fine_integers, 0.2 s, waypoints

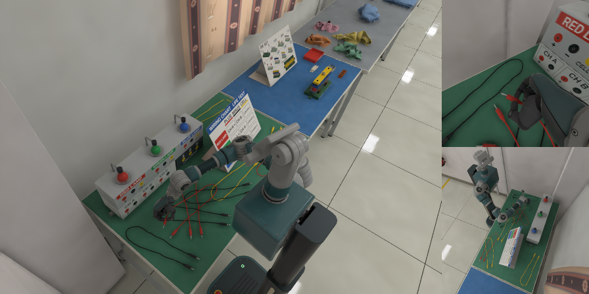R 417 178 62, -43 18 -88, 75 62 -23, 2, tips 18 34 106, 19 57 107, 7 45 62, -10 43 56, -22 42 51. Base. Camera -112 465 1249, 42 -50 -76, -73 -68 5
41656,17798,6219,-11918,-23723,395,158,1848,3440,10586,1853,5662,10749,653,4534,6229,-1011,4318,5596,-2196,4196,5078,0,0,0

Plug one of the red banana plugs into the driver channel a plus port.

41653,17779,6188,-11919,-23725,400,0,1901,3847,10383,1902,5259,10544,655,4536,6221,-1059,4276,5561,-2156,4196,5068,-1393,-451,1043
